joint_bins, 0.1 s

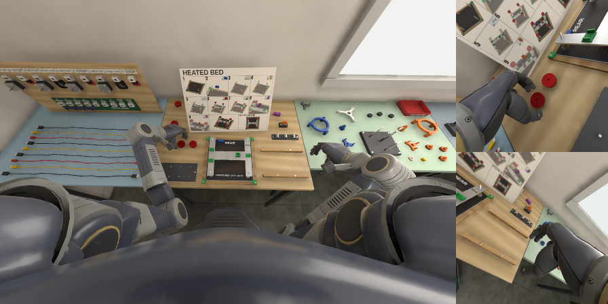R joints 29 -3 20 130 28 -99 -37, 321 -341 153, 0 0 -100, 100 0 0, 67, tips 15 5 124, 24 87 125, 6 88 125, -10 40 66, -21 40 59. L joints -15 13 39 89 22 -78 -57, 486 239 29, 0 0 -100, -86 51 0, 52, tips 15 -13 124, 24 -81 125, 7 -81 125, -10 -40 66, -21 -39 60. Torso joints 664. Base. Head 0 63. Camera 95 0 685, 45 0 -89, 0 -100 0

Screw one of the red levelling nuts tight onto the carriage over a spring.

128 128 128 128 128 128 128 178 128 128 128 128 128 128 128 128 128 128 128 128 128 128 128 128 127 128 125 129 131 127 140 128 128 128 128 128 128 128 128 128 128 128 128 128 128 128 128 128 128 128 128 128
